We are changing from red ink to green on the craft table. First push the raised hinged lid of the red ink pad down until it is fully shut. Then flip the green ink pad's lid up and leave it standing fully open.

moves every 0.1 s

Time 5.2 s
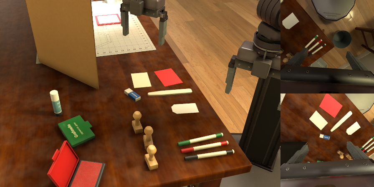C537 R503597443500600500585500448110e501491507 L567606382500600500585500448110e653562409

R501499501500500500460 L501499500500500500476
R497498500500502501460e504512505 L501498500499501502500
R495498494499504502460e510535510 L501495500498502504500
R496498489499504502500 L500493500498503505500
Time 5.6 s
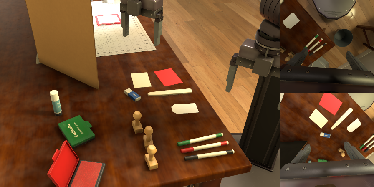C537 R501597440499600499583501445089e503498509 L567605382496600498584502446102e655562409

R496498488499504502460 L499492500497503506500
R495499488499504502468 L500493500497503505500
R491498484499506503500e500520490 L499491500497504507500
R485497474498511505500e497521481 L498486500495507511500
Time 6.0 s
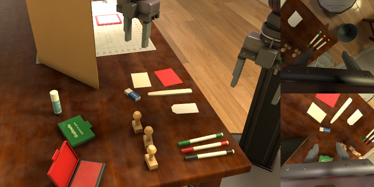C537 R496597433495600498578503438050e504508507 L566601382485599494580508441086e659563410

R480496466498514506500e494522472 L497483500493508513500
R479496463497514506500e494520468 L496482501493508514500
R478495461497514506500e493514467 L495481501493508514500
R477495462497515507500e492508464 L495480502493508514500
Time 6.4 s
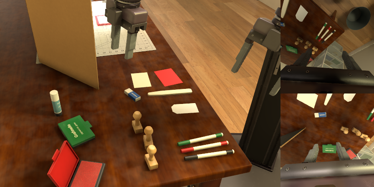C537 R486595417485599497562506422050e502516493 L563593382464592486569517430086e668562410

R477494462497515507500e492504464 L495481503493509514500
R478494463497515507500e492499463 L494481504493509514500
R477493463497515507500e494499462 L493481504493508515500
R477493463496515507500 L493481505493508515500
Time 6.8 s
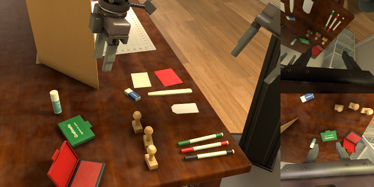C537 R475593400474597497541508409050e498517477 L560585384443580483555523419086e677562411

R478493463496514507500 L493481505493508514500
R478493464497514507500 L492481506493509514500
R478492464497515506500 L492481507493509514500
R479492463497515506500 L492482508493508515500
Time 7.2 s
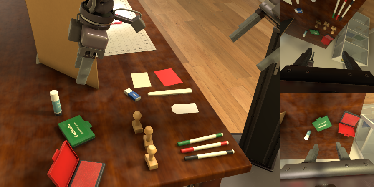C537 R465591384465594500519507402050e500519459 L556576387425564484538523411086e684560411

R479491463497515507500 L491482509493508515500
R479490464497515507500 L491482509493509514500
R479490466497514507500 L491483509493509514500
R481490468497513506500 L490484509493508515500
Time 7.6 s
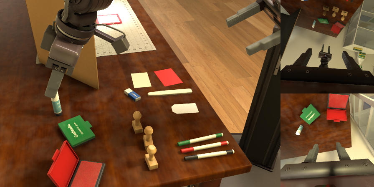C537 R456588370457590505498504400050e505516439 L552570390413547489523521405086e688558409

R484490472497512506500 L490484511493508515500
R487491478497509505500 L489484511493509514500
R492493486498506503500 L489485511493509514500
R497496495 L488487510493508514500
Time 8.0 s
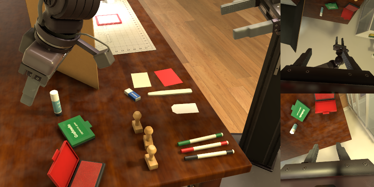C537 R449584359453588509483501401050e512510425 L546562395403523498505513401086e689558406

L487487510493508515500
L487488511493509515500
L486490510493508513500
R502499501 L484492507495506509500
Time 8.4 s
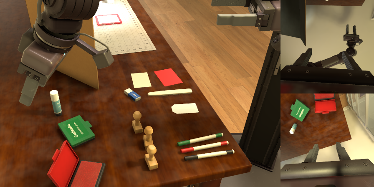C537 R449584359452588508483500401050e512510425 L539558399400503509491502400086e685559403

L486495505497503506500
L494497504
L500499502
hold
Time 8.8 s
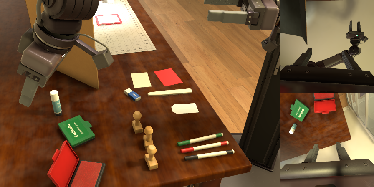C537 R449584359453588508483500401050e512510425 L536557400401500510490500401086e681560402

L502499500
L502499500500501500500
hold
R503498502 L501500500500500500500
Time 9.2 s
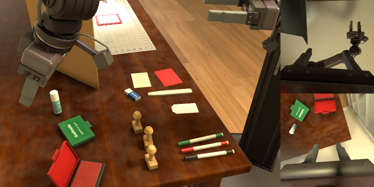C537 R449584359453588508483500401050e513510425 L536557400401500511489500401086e680560401

R504497503
hold
hold
R503499501 L502499500
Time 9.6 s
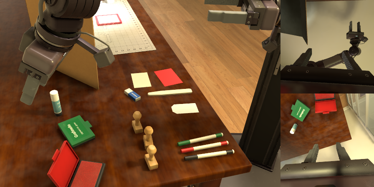C537 R449584360453588508483500401050e512510425 L536557400401500511489500401086e680560402

hold
R502500501 L502501500
R502504501e503502495 L501505501e498506498
R502511501e503510495 L501512501e498513498
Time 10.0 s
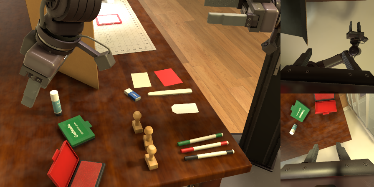C537 R450586359453588508483500401050e512511425 L536559400401500511489500401086e680561401

R502517501e503517496 L501518500e498519499
R502522501e503520496 L502522500e499521499
R502524501e503522496 L502525500e499521499
R502521502e503521497 L502522500e498521499
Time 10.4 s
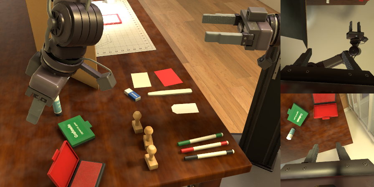C537 R449597359453588508483500401050e513520424 L536570400401500511489500401086e681570401

R502519502e502520497 L501520501e498521499
R502518502e502520497 L501520501e498521499
R502519502e502520497 L502519501e498521499
R502518501e502520497 L502518500e499521499
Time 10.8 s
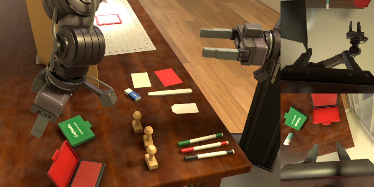C537 R449606359453588508483500401050e513529425 L536579400401500511489500401086e681579402

R502519501e503520497 L501520500e498521499
R502518501e502519497 L501519500e498520498
R502518502e502519497 L501518501e499520498
R502519502e502519497 L502520501e499520499
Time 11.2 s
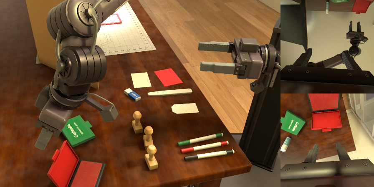C537 R449615359453588508483500401050e513538424 L536588400401500511489500401086e680588401

R502518501e502519497 L502520500e499520499
R502515501e502518497 L501516500e498520499
R502510501e501516498 L501510500e498519498
R502504501 L501504501
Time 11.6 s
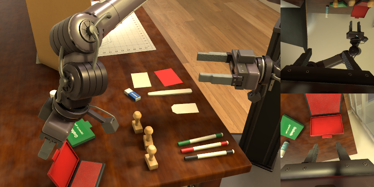C537 R449621359453588508483500401050e512547425 L536594400401500511489500401086e680597401

L502501501
hold
hold
L501500500
hold
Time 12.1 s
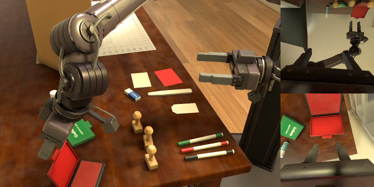C537 R450621359453588508483500401050e512547425 L536594400401500511489500401086e680597401

R498505502
R494512502
R495517502500499501500
R499519501
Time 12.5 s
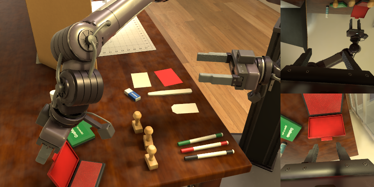C537 R447626359452587508484500401050e514548423 L536594400401500511489500401086e680597401

R508513500e504510500
R518502499
R524495499500500499500
R527494498500500498500
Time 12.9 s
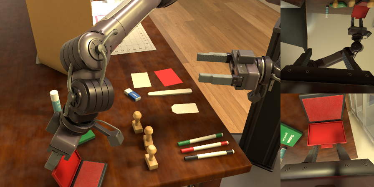C537 R453629359452588508484500401050e514552425 L536594400401500511489500401086e680598401

R529497497499500495500
R529501497499500492500
R527506497499500490500
R526510497498500488500
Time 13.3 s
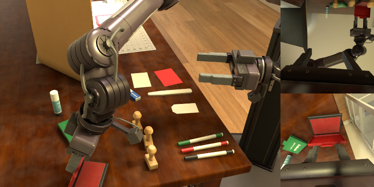C537 R465630357462592506484500401050e515554425 L536594400401500511489500401086e680598401

R523514498498500488500
R519517499498500488500
R515517499498500490500
R511516500499500494500
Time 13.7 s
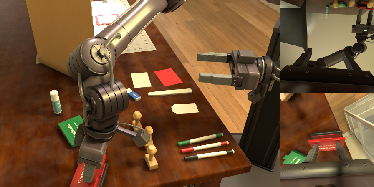C537 R473638355479598503484500401050e517554423 L536594400401500511489500401086e680598401

R507514501
R504512501
R502509501
R502508502
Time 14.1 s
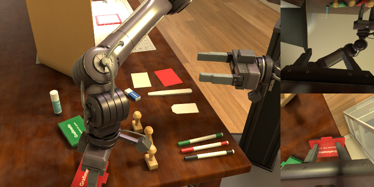C537 R474642355480598503484500401050e520554420 L536594400401500511489500401086e680597401

R502509502
hold
hold
R500495509500500499500
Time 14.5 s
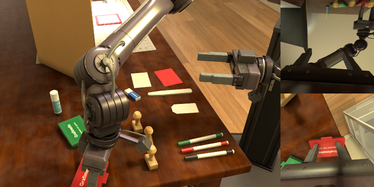C537 R474642355480598503484500401050e520554420 L536594400401500511489500401086e680597401

R498483517500499499540
R493475524499493501540
R493477531499486502540
R493483535500483502540
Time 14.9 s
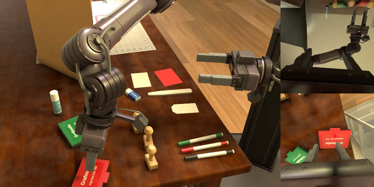C537 R472634364480598500495499400054e510559435 L536594400401500511489500401086e680598401

R493488535500483502540
R493492534500483502540 L501500499
R493494534500482502528
R493495534500482502500
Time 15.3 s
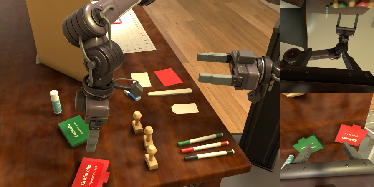C537 R468631379477597494522499403090e503561455 L536594400401500511489500401086e680598401

R493497535500483502500
R493500534500484502500
R493502533500484502500
R494505527499485501500
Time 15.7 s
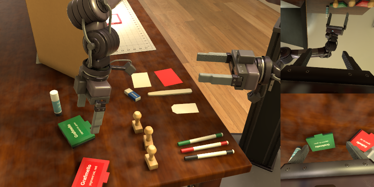C537 R465631394476596488547500412110e500559474 L536594400401500511489500401086e680598401

R496507520499488501500
R499504510500494501500
R501500503
hold
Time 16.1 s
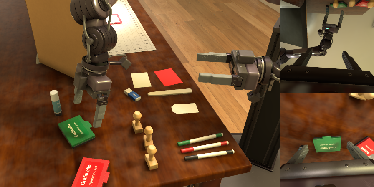C537 R463633400477596485556500417110e500557481 L536594400401500511489500401086e680598401

hold
hold
hold
R500500501
R500500500
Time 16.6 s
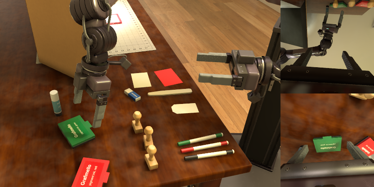C537 R463633400477596485556500417110e500557481 L536594400401500511489500401086e680598401

hold
hold
hold
R500512500
R499525499
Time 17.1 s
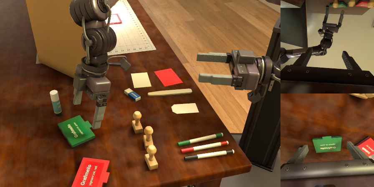C537 R463633399477596485556500417110e500557481 L536594400401500511489500401086e680598401

R500525500
R500516500
R501508501
hold
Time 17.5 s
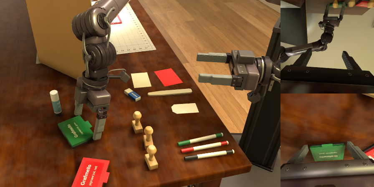C537 R462644399477596485556500417110e501560479 L536594400401500511489500401086e680598401

hold
R501498500500500500460
R501499500500500500460
R501499500500500500460
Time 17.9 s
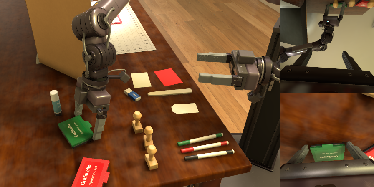C537 R462644399477596485556500417102e501560479 L536594400401500511489500401086e680598401

hold
R501498500500500500490
R501498500500500500490
R501497500500500501490
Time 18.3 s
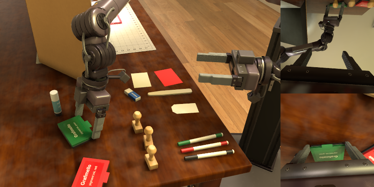C537 R462644399477596485556500417100e501560479 L536595400401500511489500401086e680598401

R502487500 L498499501
R503475501500498500500 L494500501
R506463501500492500500 L491500502
R511457500500486500500 L490499502
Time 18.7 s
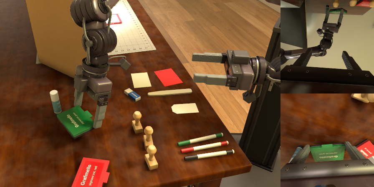C537 R464632399478596483563500422100e500557481 L532595400401500511489500401086e678598401

R515454500500483500500 L489499502
R519455501500483500500e493478509 L488500502
R524456501500483500500e492472509 L488500502
R528459502500482500500e493470509 L489499502
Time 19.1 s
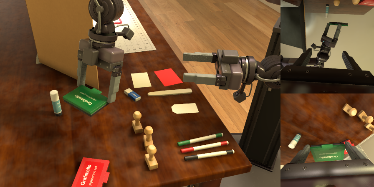C537 R473612399483596478581501441100e497547486 L526595401401500511489500401086e672599401

R532463503500482499500e495472511 L490500501
R536465505500482499500e497474511 L491500501
R539468508500482500500e499477510 L492499501
R540472511500483500500 L492499501
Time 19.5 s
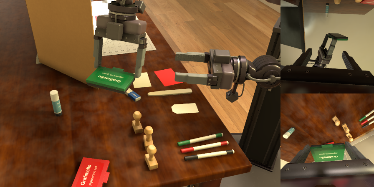C537 R488598402490596474594501465100e496535492 L521595401401500511489500401086e667599401

R538477515500483499500 L493500501
R534482518500484499500 L494499502
R525488520500487500500 L495500502
R515494519500491500500 L496499501
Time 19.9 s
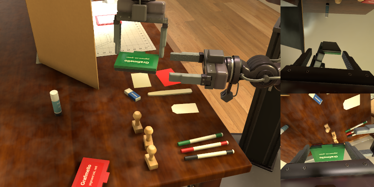C537 R500591410496596472599501486100e498529500 L518595402401500511489500401086e663599402

R507497512500495499500
hold
hold
hold
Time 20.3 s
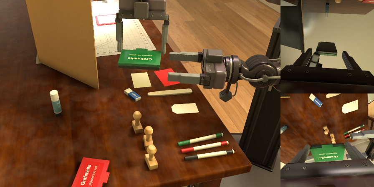C537 R501591412497596473599499489100e500526503 L518595402401500511489500401086e663599402

hold
hold
L502499501
L502499501
L502499501
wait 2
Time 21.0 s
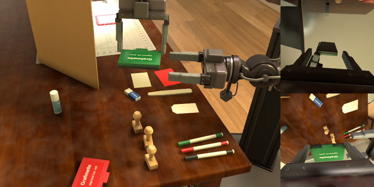C537 R501591412497596473599500489100e500526503 L518595402401500511489500401086e663599402

L490498502
L478498502
L474499502
L476500503
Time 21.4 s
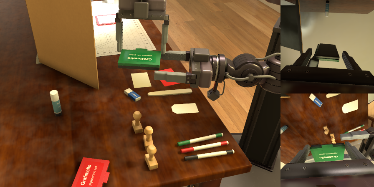C537 R501591412497596473599500489100e500526503 L509595403401500511489500401086e655599402

L481499503
L488498502
L495499501
hold
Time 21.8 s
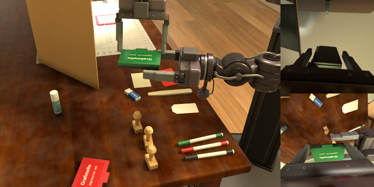C537 R501591412497596472599500489100e500526503 L503595404401500511489500401086e649598402

hold
L502499500500500500460
L501499500500500500460
L501499500500500500460
hold
L502499501500500500460
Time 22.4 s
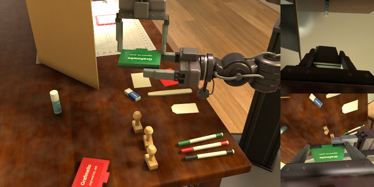C537 R501591412497596473599499489100e500526503 L503595403401500511489500401068e648598402

L502499502500500500490
R501498499 L502499502500501500490
R501494499 L502499502500501500490
R501490498
